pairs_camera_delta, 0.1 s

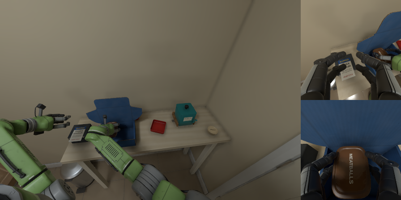R -274 189 756, -9 10 99, 99 -9 10, 69, tips 18 -42 147, 18 42 146, -18 45 146, -18 -45 146. L -482 110 613, 16 2 99, 98 14 -16, 24, tips 18 20 146, 18 -20 146, -18 -19 146, -18 20 146. Base. Camera 738, 0 -77 -64

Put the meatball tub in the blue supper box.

R: position x=+0 y=+30 z=+25 rotation rx=+0.1 ry=-0.2 rz=+0.0 grip=+1 thumb thumb_x=+0 thumb_y=+0 thumb_z=+0 index index_x=+0 index_y=+0 index_z=+0 middle middle_x=+0 middle_y=-30 middle_z=-5 ring ring_x=+0 ring_y=+30 ring_z=-5 | L: position x=+0 y=+0 z=+0 grip=+1 thumb thumb_x=+0 thumb_y=+0 thumb_z=+0 index index_x=+0 index_y=+1 index_z=+0 middle middle_x=+0 middle_y=+0 middle_z=+0 ring ring_x=+0 ring_y=+0 ring_z=+0 | base forward=+0 left=+0 turn_left=+0.0
